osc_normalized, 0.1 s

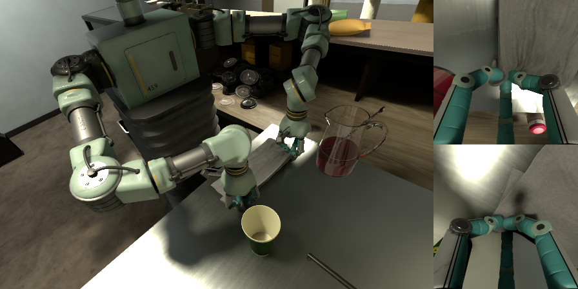R 468 -12 944, -1 0 -100, -16 99 0, 4, tips 0 -12 143, 4 1 142, -11 9 145. L 436 254 945, 0 0 -100, -76 -65 0, 3, tips 0 12 145, 13 -4 144, -3 -1 146. Camera 769 -218 1519, -65 35 -68, 59 79 -15

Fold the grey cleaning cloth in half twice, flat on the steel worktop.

[-0.038, -0.011, 0.082, -0.003, 0.007, -0.001, 0.75, 0.000, 0.000, 0.000, 0.000, 0.000, 0.000, 0.000, 0.000, 0.000, -0.043, -0.001, 0.079, 0.002, 0.005, -0.001, 0.64, 0.000, 0.000, 0.000, 0.000, 0.000, 0.000, 0.000, 0.000, 0.000]
